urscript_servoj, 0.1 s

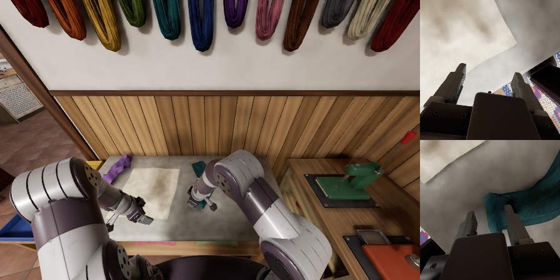R joints -37 22 34 100 37 4 -63, 417 86 930, 26 26 -93, 88 -46 12, 50. L joints 35 -2 48 112 41 23 -118, 336 305 949, 19 -17 -97, -70 -71 -1, 80. Torso joints 739. Base. Camera 50 2 1628, 77 0 -63, 0 -100 0
servoj([-0.6526, 0.3764, 0.5896, 1.7371, 0.6419, 0.0667, -1.0936]) # right
rq_move(119) # right
servoj([0.6141, -0.0363, 0.8435, 1.9530, 0.7122, 0.4036, -2.0545]) # left
rq_move(38) # left
set_torso([0.739])
set_base([0.000, 0.000, 0.0000])

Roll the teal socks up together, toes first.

servoj([-0.7065, 0.5622, 0.2782, 1.9566, 0.5426, -0.0590, -0.9645]) # right
set_base([0.000, 0.000, 0.0001])
